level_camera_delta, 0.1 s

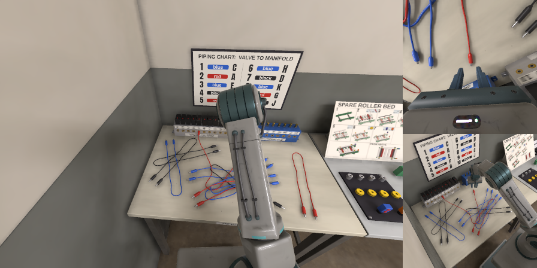R 239 632 645, 11 98 17, -82 -1 57, 30. Base. Camera 706, 0 66 75, 100 0 0

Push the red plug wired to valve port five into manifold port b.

R498512500499499500500 B500500500
